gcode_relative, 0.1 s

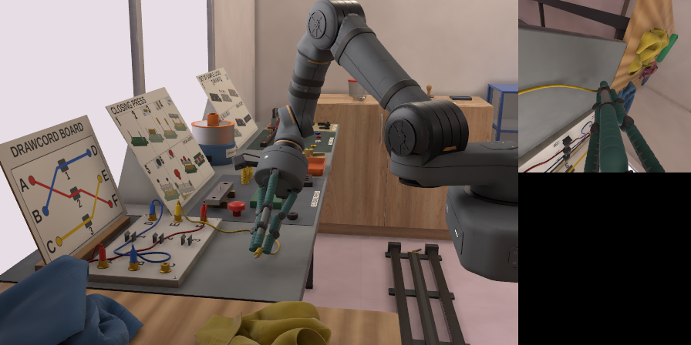R 492 5 51, 12 74 -66, -84 43 32, 15. Base. Camera 297 1024 457, 18 -95 -25, -98 -19 0

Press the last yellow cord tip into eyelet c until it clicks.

G91 G1 X1.8 Y0.9 Z13.0 A-3.0 B-1.3 C1.7 S0.0
